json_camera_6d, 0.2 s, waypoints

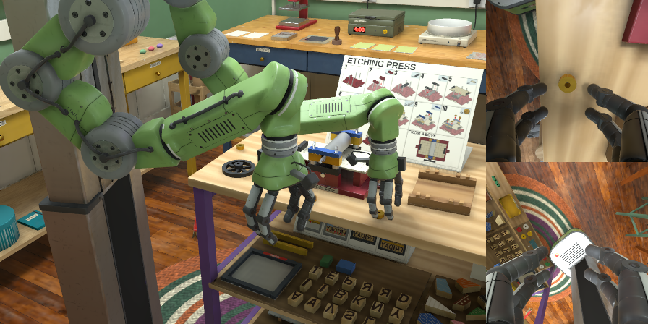R 67 115 952, 4 90 43, -81 28 -52, 48, tips 18 -32 146, 18 32 147, -18 32 146, -18 -32 147. L 352 110 1307, 14 91 38, 48 -40 78, 52, tips 19 34 146, 18 -34 147, -18 -34 147, -18 34 147. Base. Camera 715, -4 -90 -43
{"right": {"position": [0.067, 0.115, 0.952], "rotation": [0.591, 0.327, -0.737, -0.805, 0.285, -0.520], "gripper": 0.048, "thumb": [0.018, -0.032, 0.146], "index": [0.018, 0.032, 0.147], "middle": [-0.018, 0.032, 0.146], "ring": [-0.018, -0.032, 0.147]}, "left": {"position": [0.352, 0.110, 1.307], "rotation": [-0.868, -0.068, 0.491, 0.475, -0.398, 0.785], "gripper": 0.052, "thumb": [0.019, 0.034, 0.146], "index": [0.018, -0.034, 0.147], "middle": [-0.018, -0.034, 0.147], "ring": [-0.018, 0.034, 0.147]}, "base": [0.000, 0.000, 0.000]}

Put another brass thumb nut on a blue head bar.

{"right": {"position": [0.067, 0.115, 0.953], "rotation": [0.591, 0.326, -0.737, -0.805, 0.285, -0.520], "gripper": 0.048, "thumb": [0.018, -0.032, 0.146], "index": [0.018, 0.032, 0.147], "middle": [-0.018, 0.032, 0.146], "ring": [-0.018, -0.032, 0.147]}, "left": {"position": [0.353, 0.119, 1.312], "rotation": [-0.868, -0.068, 0.492, 0.475, -0.398, 0.785], "gripper": 0.039, "thumb": [0.019, 0.026, 0.146], "index": [0.018, -0.025, 0.147], "middle": [-0.018, -0.026, 0.147], "ring": [-0.018, 0.026, 0.147]}, "base": [0.000, 0.000, 0.000]}
